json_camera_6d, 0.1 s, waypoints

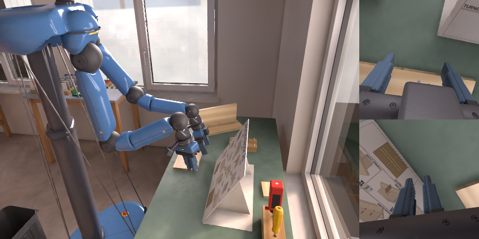R 55 203 1126, 26 87 41, -75 -8 66, 17. L 140 151 1419, 35 87 36, -24 45 -86, 83. Base. Camera 1648, -6 -89 -46
{"right": {"position": [0.055, 0.203, 1.126], "rotation": [-0.608, 0.480, -0.633, -0.750, -0.085, 0.656], "gripper": 0.017}, "left": {"position": [0.140, 0.151, 1.419], "rotation": [0.904, -0.216, -0.370, -0.243, 0.453, -0.858], "gripper": 0.083}, "base": [0.000, 0.000, 0.000]}

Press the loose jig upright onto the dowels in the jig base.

{"right": {"position": [0.055, 0.203, 1.126], "rotation": [-0.606, 0.482, -0.633, -0.752, -0.087, 0.654], "gripper": 0.017}, "left": {"position": [0.139, 0.182, 1.435], "rotation": [0.905, -0.218, -0.366, -0.239, 0.451, -0.860], "gripper": 0.083}, "base": [0.001, 0.000, 0.000]}
